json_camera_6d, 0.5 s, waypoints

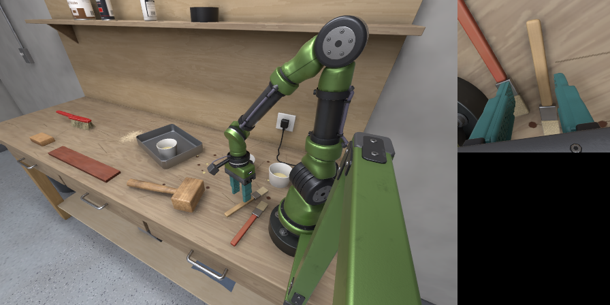R 42 138 662, 9 88 48, -62 -33 71, 46. Camera 564, 0 -82 -57
{"arm": {"position": [0.042, 0.138, 0.662], "rotation": [-0.782, 0.356, -0.512, -0.618, -0.328, 0.715], "gripper": 0.046}}

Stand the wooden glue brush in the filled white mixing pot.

{"arm": {"position": [0.040, 0.177, 0.692], "rotation": [-0.786, 0.353, -0.508, -0.609, -0.296, 0.736], "gripper": 0.038}}
